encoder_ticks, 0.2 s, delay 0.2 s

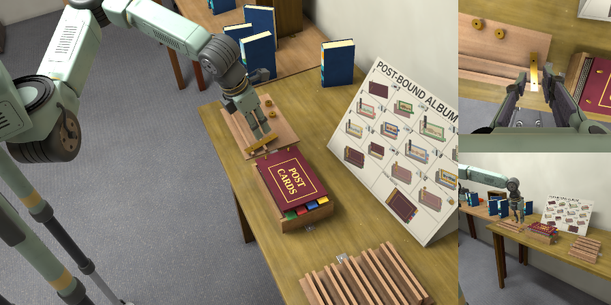R joints -53 108 93 125 90 71 -72, 675 -80 82, 25 -4 -97, -4 -100 3, 30. Torso joints 592. Camera 281 -781 817, 28 65 -71, 84 -53 -15
1451,3280,3102,3467,3070,2858,1228,30,592

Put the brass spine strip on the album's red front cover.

1461,3266,3099,3472,3095,2885,1204,30,592
